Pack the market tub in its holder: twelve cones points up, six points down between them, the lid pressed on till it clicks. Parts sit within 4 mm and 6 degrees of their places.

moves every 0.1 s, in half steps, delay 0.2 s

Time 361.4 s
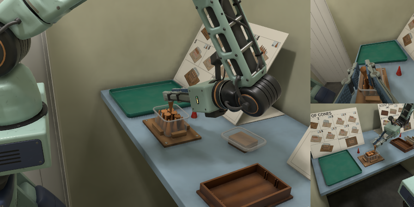C526 R513595451444533576580497560018e503498405

R500536500
R500544500
R500544500
R502538499
R500526500
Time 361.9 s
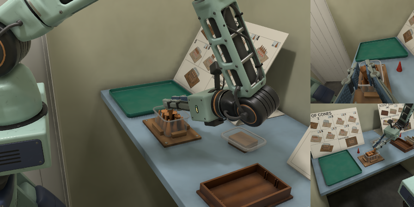C526 R513602451444533576580498560018e506504405

R500516500
R500508500
hold
hold
hold
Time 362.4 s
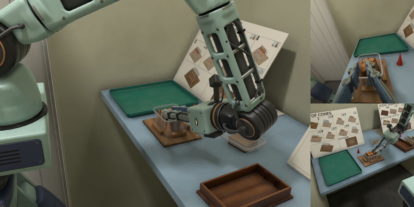C526 R513608451444533576580498560018e508509404

R500500500500500500504
hold
hold
hold
hold
hold
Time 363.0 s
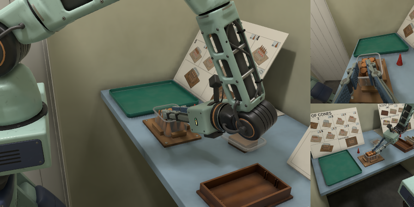C526 R513608451444533576580498560023e508509404

R500492500497500499500
R500478500494502496500
R498470501486504489500
R499474503472506482500
R499480503462508475500
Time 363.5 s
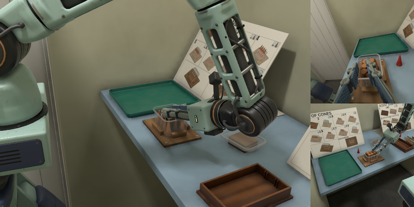C526 R514607451445534576580498560023e507505405

R500482504457508473500e413402551
R499486503454508472500
R500488504453508473500
R500490504451510474500
R501492506451510474500
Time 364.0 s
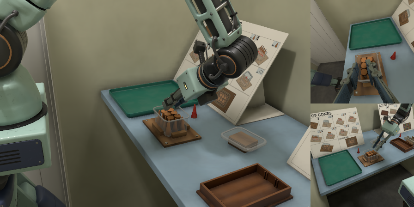C526 R514601452462569562584498554023e487481415

R503494507451508474500
R503496507452508476500
R503498507455508479500
R503498507460508481500
R503500507468506484500
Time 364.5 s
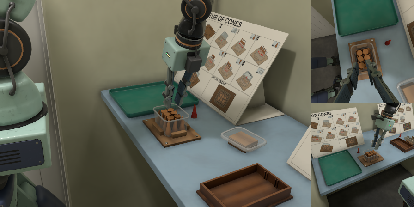C526 R514598454484594530588500547023e463468425

R502500505478504490500
R503502501485502496500
hold
hold
hold
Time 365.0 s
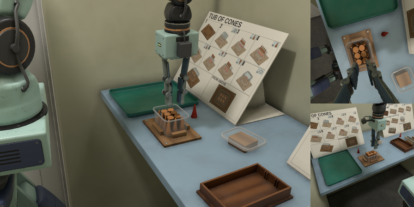C526 R515598455500600501591500542023e454468434

R514500496500498500540
R529502491499496498540
R550506484500494500540
R564508477500492500540
R578512473500492500540
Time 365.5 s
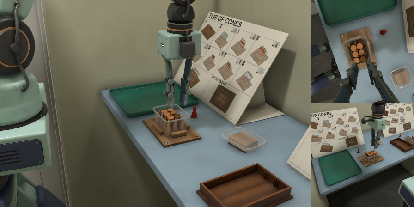C526 R518598454500600500590500543029e455469435

R583512471500490500540
R590514470502490499531
R588516471501490497500
R585518470499490498500
R580518472499490498500
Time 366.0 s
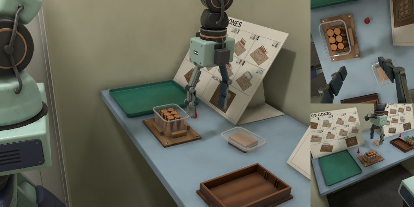C526 R539601447499600500586501550098e470477436

R569520477502490499500
R553520482501492497500
R534522489
R515522495
hold
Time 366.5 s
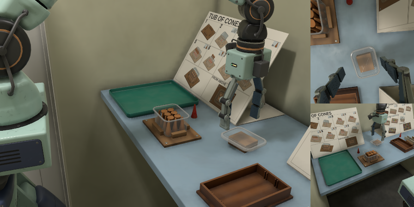C526 R558607440499600499581501558100e485488435

R500504500
hold
hold
R499510498
R499520498
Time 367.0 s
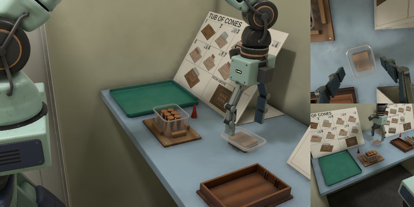C526 R560610440500600499581500558100e487490435

R499530498
R500532500
R500528500
R500522500
hold
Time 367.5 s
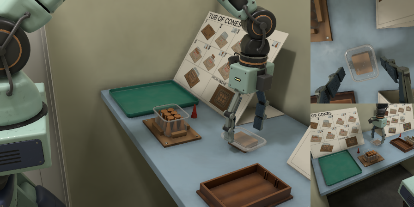C526 R560615440500600499581500558100e489492435

hold
R500500500
hold
R500500500501500502474
hold
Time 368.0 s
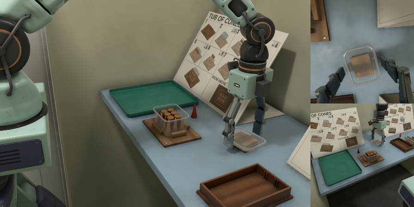C526 R560618440500600499581500558100e490494436

hold
hold
hold
hold
R498498501
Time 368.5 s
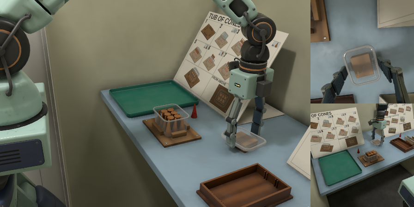C526 R560618440499600500581501558084e491494435

R498484501
R493468503
R469454514500504500500
R442452527500508500500
R423458533500510500500e432448520
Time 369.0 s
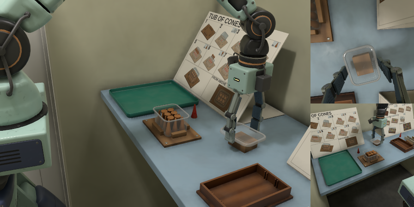C526 R559613440500600500581500558083e489492435

R414466537498510501500e430452519
R406474541499510503500e429456513
R406480541499510503500e432462509
R405486541499512503500
R408492540499510503500
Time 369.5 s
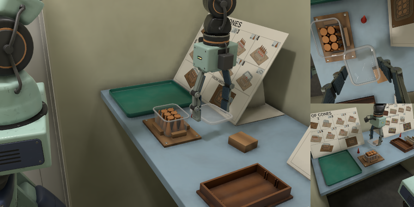C526 R536604450501600500587500550083e471478438

R417498536501508502500
R433504531500508500500
R455512521
R475516512501502502500
R487512506501502502500
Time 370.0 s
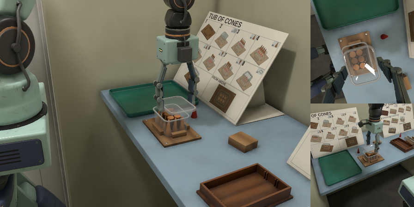C526 R515603460501600500591499542083e455471439

hold
hold
hold
R500506500
R500512500
R500514500
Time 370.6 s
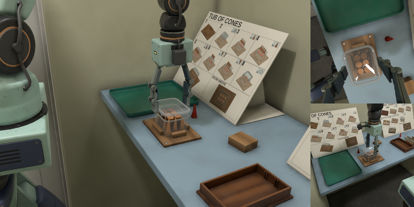C526 R512605461500600500591500541083e454471440

R500512500
R500510500
R500508500
R500506500
R500506500
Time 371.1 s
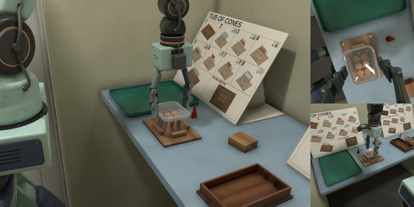C526 R512608461500600500591500541083e456472442

hold
hold
R500504500
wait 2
R500506500
R500508500
R500510500
R500512500
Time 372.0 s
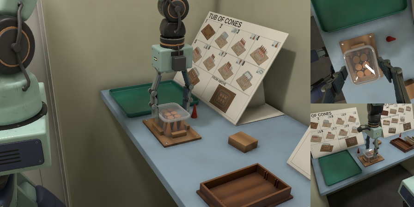C526 R513609461500600500591500541083e457473442

R500514500
R500516500
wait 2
R500512500
R500508500
R500504500
R500502500
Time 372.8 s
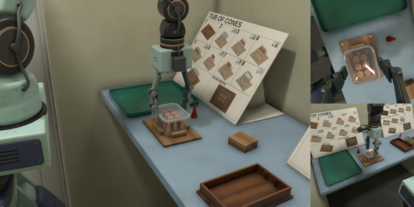C526 R513609461500600500591499541083e457473442

R500500500
hold
hold
R500500500498500501520
hold
R500488500
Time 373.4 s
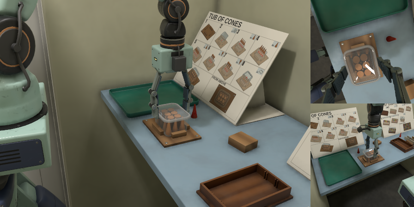C526 R513609461500600500591500541084e457473442

R500474500
R500456500
R500444500
R500434500
R500430500
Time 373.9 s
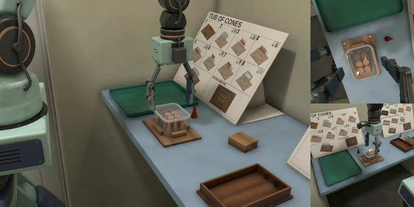C526 R513602461500600499591500542104e454470440

R501440502500500500500
R500456500
R500476500
hold
hold
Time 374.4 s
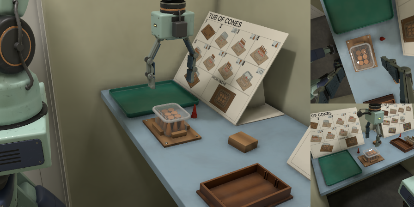C526 R512586460500600500591500541104e447464432

hold
hold
hold
hold
hold
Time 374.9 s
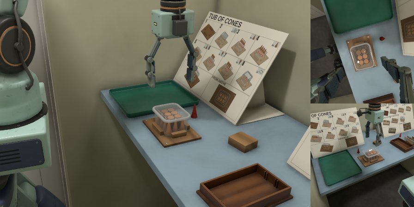C526 R512586460500600499591500541104e447464432

hold
hold
hold
hold
hold
